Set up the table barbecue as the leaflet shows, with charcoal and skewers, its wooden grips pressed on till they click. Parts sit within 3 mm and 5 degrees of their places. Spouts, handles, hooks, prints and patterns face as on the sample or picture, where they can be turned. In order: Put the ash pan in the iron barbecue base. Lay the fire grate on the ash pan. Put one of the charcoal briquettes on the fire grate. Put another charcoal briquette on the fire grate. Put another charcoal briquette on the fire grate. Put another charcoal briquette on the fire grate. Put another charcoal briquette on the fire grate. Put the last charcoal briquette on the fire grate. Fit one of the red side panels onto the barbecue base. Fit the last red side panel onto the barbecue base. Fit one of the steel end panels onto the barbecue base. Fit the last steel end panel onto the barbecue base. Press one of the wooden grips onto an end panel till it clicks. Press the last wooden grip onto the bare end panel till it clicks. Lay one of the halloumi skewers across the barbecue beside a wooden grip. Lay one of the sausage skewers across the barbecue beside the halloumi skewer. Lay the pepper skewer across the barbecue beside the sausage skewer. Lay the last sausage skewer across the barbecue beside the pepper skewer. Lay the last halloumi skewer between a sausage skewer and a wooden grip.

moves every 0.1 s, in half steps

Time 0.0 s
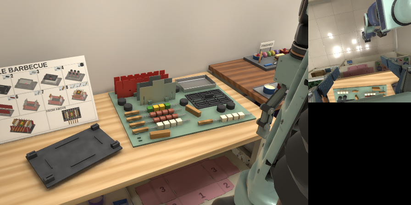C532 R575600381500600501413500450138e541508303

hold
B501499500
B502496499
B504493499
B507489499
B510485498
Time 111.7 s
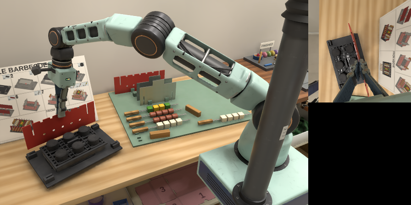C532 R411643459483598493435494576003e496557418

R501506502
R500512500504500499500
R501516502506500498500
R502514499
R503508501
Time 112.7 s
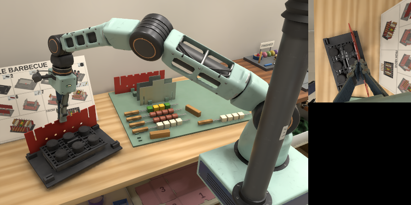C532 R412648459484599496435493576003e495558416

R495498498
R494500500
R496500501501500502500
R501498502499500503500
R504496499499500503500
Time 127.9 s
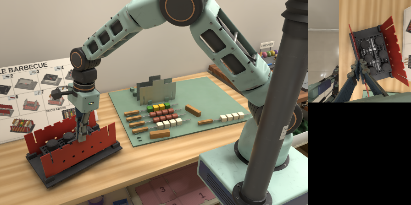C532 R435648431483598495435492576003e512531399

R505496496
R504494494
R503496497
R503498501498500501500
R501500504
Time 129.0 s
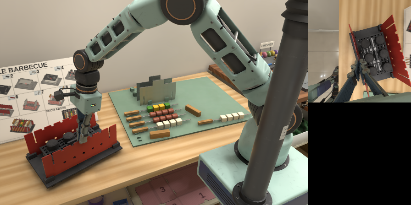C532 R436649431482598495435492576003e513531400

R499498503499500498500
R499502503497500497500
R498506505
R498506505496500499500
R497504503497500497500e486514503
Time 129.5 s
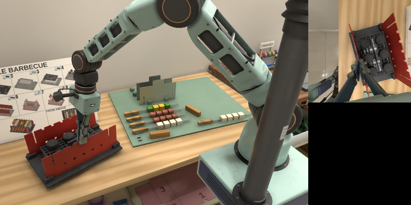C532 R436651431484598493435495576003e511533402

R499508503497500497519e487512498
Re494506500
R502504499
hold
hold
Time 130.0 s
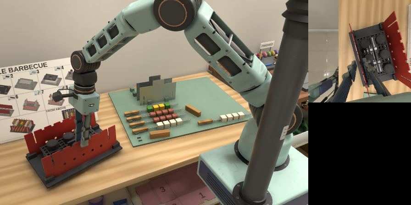C532 R435652432485598491435497576025e509535402

hold
hold
hold
hold
hold
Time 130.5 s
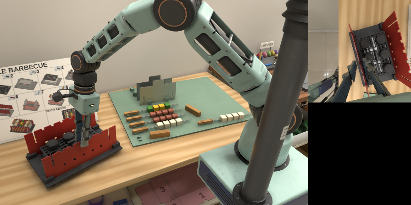C532 R435652432485598491435497576025e509535402

hold
R500490500
R503476501
R511462513502502499500
R521458531501502497500
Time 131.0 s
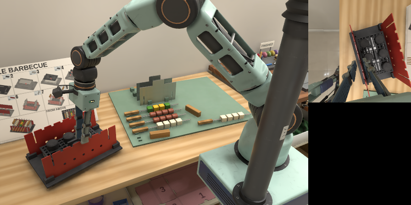C532 R436647433485599492435497576025e511532401

R534470556502504495500
R546486579504508492500
R553496587502510493500
R555496587502508493500
R553496586504508492500
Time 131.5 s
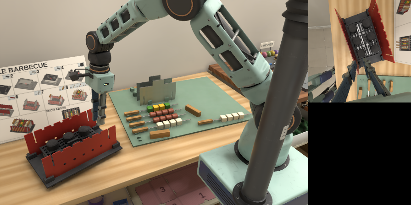C532 R449643453490599494440499580025e515530408

R553496587506508492500
R553498587504508492500
R553496587504508492500
R553496587504508492500
R552498584504508492500
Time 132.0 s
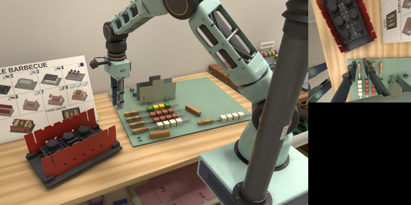C532 R464642477497600498447500585025e515533417

R553498586506508492500
R553496587506508494500
R553496586504508494500
R553496587504508492500
R553498586504508492500
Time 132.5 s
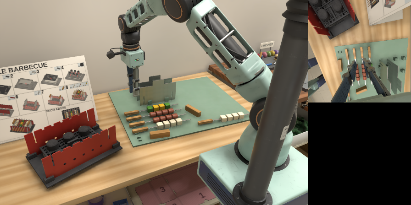C532 R478641501504600502453500588025e516538429

R553498587504508492500
R553498587504508494500
R553498587506510494500
R553496586506508492500
R552496584504508492500
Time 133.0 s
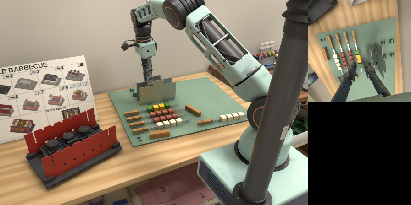C532 R492640523510599505460500592025e517547443

R548498577504508494500
R543498570504506494500
R530498549503504497500
R519500531
R509500514502502499500
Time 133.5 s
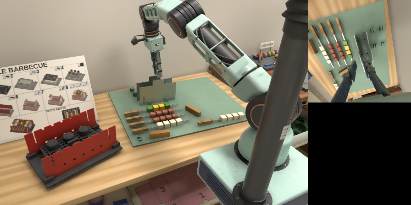C532 R503639541515599506465499594025e521556455

R501500504
hold
hold
R500506500
R498516501
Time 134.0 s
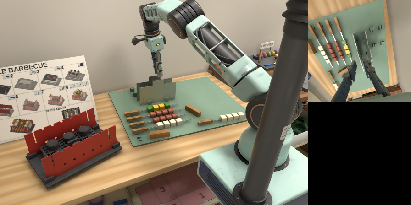C532 R504640542516598507466499594025e521557455

R498528501
R499534503
R499534503
R500532500
R500526500
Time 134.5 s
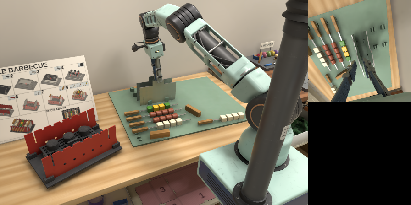C532 R503648542516598507466499594025e520560456

R499518498
R500510500
hold
hold
R500500500500500500475
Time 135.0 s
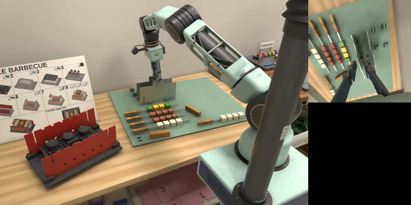C532 R503651542516599507466499594025e519561457

hold
hold
hold
hold
hold
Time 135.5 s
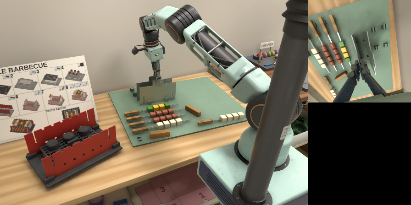C532 R503651542516599507466499594003e519561457

hold
hold
R500488500
R499474498
R489454487502494499500e492476482
R476444472500486500500e486466467
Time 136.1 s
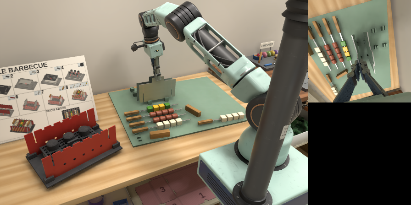C532 R502645540516598508463499593003e519559455

R455448450500474500500e483454451
R443460433499468498500e482450441
R436468425499466498500
R434470425500464500500
R437472427500464500500
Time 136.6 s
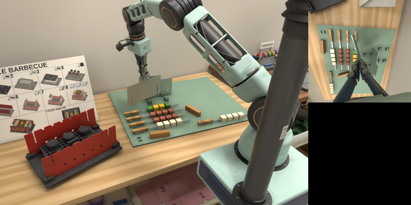C532 R485635522513598513436499577003e515545438

R437472427498464501500
R435472427498464501500
R434470425498464501500
R437470427499466498500
R436472425500464500500
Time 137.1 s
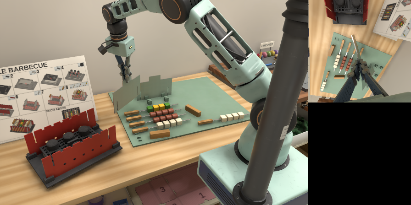C532 R469629503509598516415499553003e514537425

R437472427500464500500
R437472427498466501500
R435470427498464501500
R434472423498464501500
R437472427500466500500
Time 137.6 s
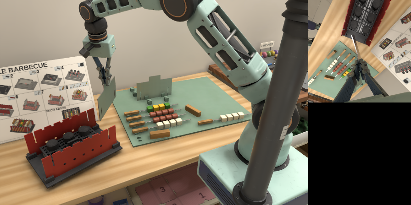C532 R451622483504598518402500522003e514533415

R436472425500464500500
R436472425500464500500
R437472427498464501500
R437472427498464501500
R435472427501464502500
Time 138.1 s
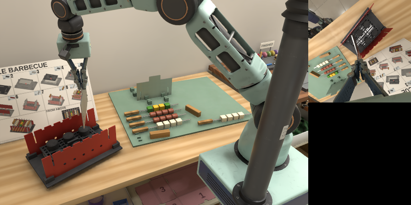C532 R432614460497598517401500483003e512533409

R434472425500464500500
R437474427498466501500
R434478425498464501500
R434484425501464502500
R434494425501464502500
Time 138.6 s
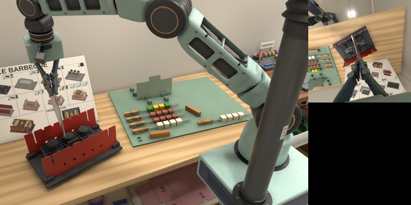C532 R414609439492598516413500451003e505540404

R437506428500466500500
R446526442498472501500
R458544457499478503500
R478542478
R493528492
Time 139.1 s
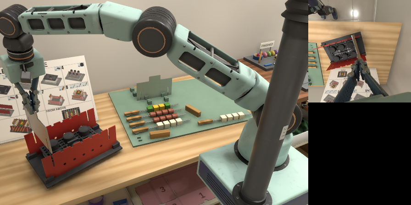C532 R402618427488598513424500435003e497550402

R500512500500500500500
hold
hold
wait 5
R501500502
R501508502
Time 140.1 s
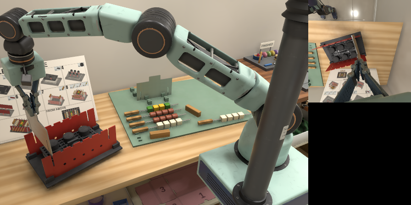C532 R402620428489598513424500435003e497551402

R503514501499500498500
R503518501
R502524499502500499500
R505530496503500501500
R506532494503500503500e506488481
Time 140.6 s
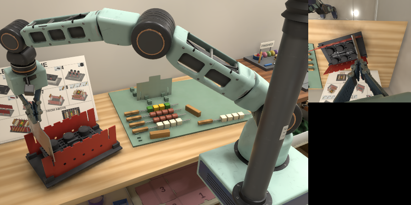C532 R403628428489598514424501435003e496551401

R507534496503500503500
R505528496
R502520499501500502500
R500514500
R500510500
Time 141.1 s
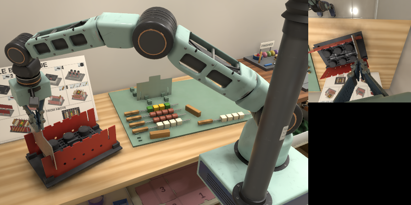C532 R403635427487598515424500435003e497550398

R497506503499500498500
R494502508
R494502508497500499500
R498502505497500499500
R500506500
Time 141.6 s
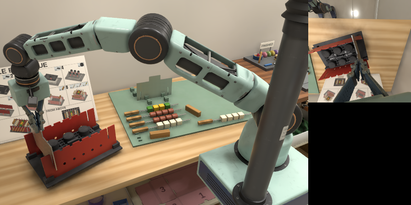C532 R402637428489599513424500435003e495554401

R501512497
R502524495
R503536497
R503536497499500498500
R502530499
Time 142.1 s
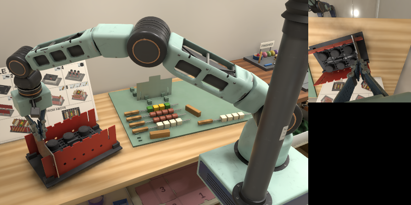C532 R403645428490599513424501435003e494555400

R500518500
R501514502500500500519
hold
hold
hold
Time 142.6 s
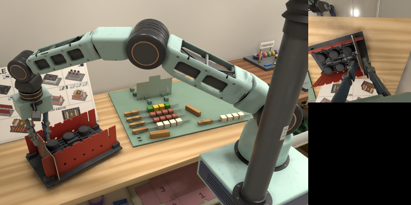C532 R403648428489599513424501435025e493557400

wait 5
R500502500
hold
hold
hold
R500486500
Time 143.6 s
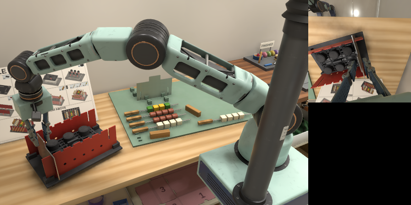C532 R403648428490599513424501435025e493557400

R502468499
R506444506500498500500
R515434518500494500500
R535450547500486500500
R555476574500480500500
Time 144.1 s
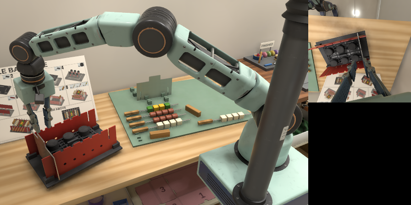C532 R407635433488598513428501431025e498548403

R565494585500478500500
R567498585502476499500
R565500584502476499500
R564502582499478498500
R565504585499478498500
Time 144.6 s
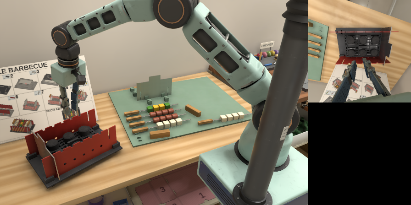C532 R425634456486598511445501417025e510537415

R565504585502476499500
R565504585502476499500
R565504585502476499500
R565504584500478500500
R565504585500478500500
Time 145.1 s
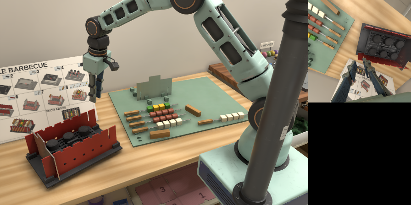C532 R441635478484598509463503407025e521533428

R566504587502476499500
R565504584502476499500e528504543
R565504584502478499500
R565504585502478499500
R565506585500476500500
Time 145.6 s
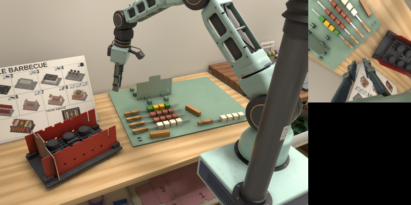C532 R461637504482598506487504401025e530534441

R565504584500476500500
R565504585502476499500
R563504584502478499500
R565504585502478499500
R566506587502476499500
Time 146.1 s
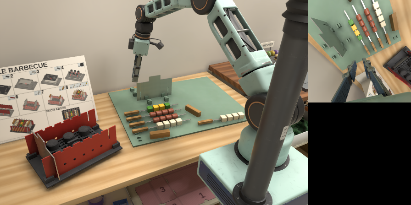C532 R477638525482598503507504400025e538542456

R565506585503476501500
R565506584503478501500
R561504580502478499500
R552504571500480500500
R540504554500486500500
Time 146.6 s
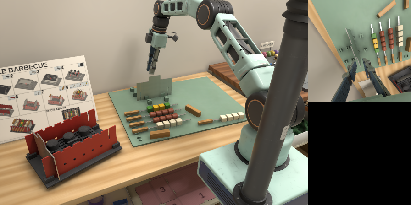C532 R496639550482598499531505405025e545559471

R526502533502492499500
R509498514
R501498504
hold
hold
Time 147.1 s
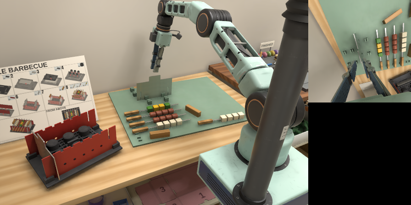C532 R500639554482598499534506406025e546565474

R503508501
R504516501
R508528499
R506534500
R502534499
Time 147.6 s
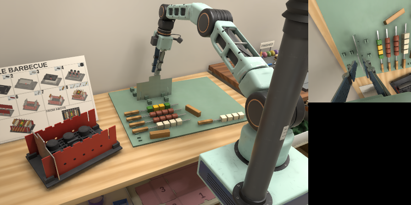C532 R501644554482598499534506406025e547565474

R498532501
R496526501
R496518499
R497508499
hold
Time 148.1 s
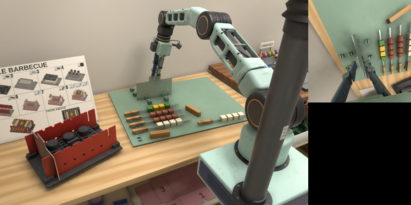C532 R501651554482598499534506406025e547567475

hold
R500500500500500500475
hold
hold
hold
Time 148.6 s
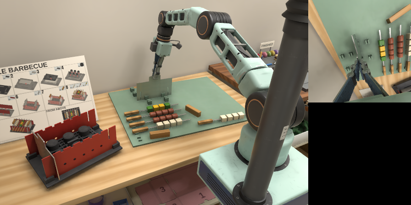C532 R501651554482598499534505406003e547567475

hold
hold
hold
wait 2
R499500503
hold
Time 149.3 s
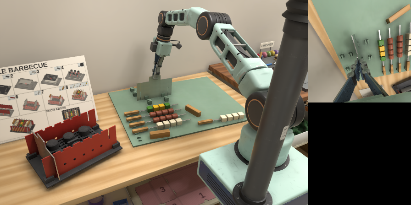C532 R501651554482598499534505406003e546568475

R499500504
hold
R499500503
hold
R499498503
